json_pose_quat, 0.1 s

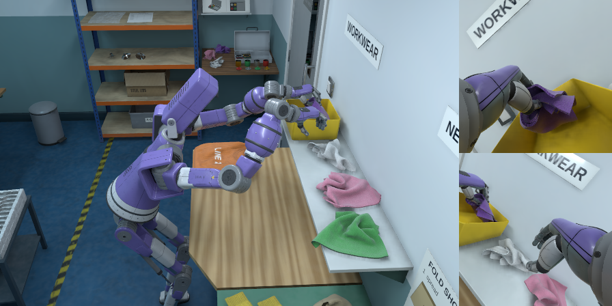R 639 -151 1352, 39 16 -91, 84 34 42, 40, tips 15 19 124, 21 74 125, 4 74 125, -13 75 121. L 735 160 1297, 70 0 -71, -71 0 -70, 4, tips 16 -37 124, 22 -56 127, 0 -55 127, -13 -48 122. Base. Camera 249 -1475 2141, 4 83 -56, 100 -5 1
{"right": {"position": [0.639, -0.151, 1.352], "rotation": [0.121, 0.545, 0.810, 0.180], "gripper": 0.040, "thumb": [0.015, 0.019, 0.124], "index": [0.021, 0.074, 0.125], "middle": [0.004, 0.074, 0.125], "ring": [-0.013, 0.075, 0.121]}, "left": {"position": [0.735, 0.160, 1.297], "rotation": [0.270, -0.654, 0.654, -0.268], "gripper": 0.004, "thumb": [0.016, -0.037, 0.124], "index": [0.022, -0.056, 0.127], "middle": [0.000, -0.055, 0.127], "ring": [-0.013, -0.048, 0.122]}, "base": [0.000, 0.000, 0.000]}

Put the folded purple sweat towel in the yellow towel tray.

{"left": {"position": [0.735, 0.160, 1.287], "rotation": [0.267, -0.655, 0.655, -0.265], "gripper": 0.000, "thumb": [0.021, -0.076, 0.102], "index": [0.018, -0.027, 0.112], "middle": [0.005, -0.039, 0.118], "ring": [-0.012, -0.048, 0.122]}}
